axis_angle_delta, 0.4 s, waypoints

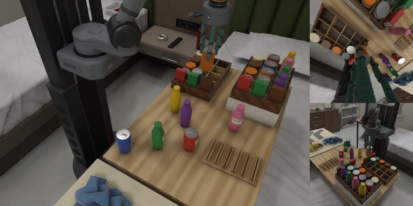R 449 260 1022, 0 -1 -100, 99 -17 0, 51. Base. Camera 719 -603 1562, -38 62 -69, 85 53 0

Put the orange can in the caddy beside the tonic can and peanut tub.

position: -3.2 5.1 -2.0; rotation: 0.02 0.02 1.00 35.6; gripper: 4.2
base: 0.0 0.0 0.0
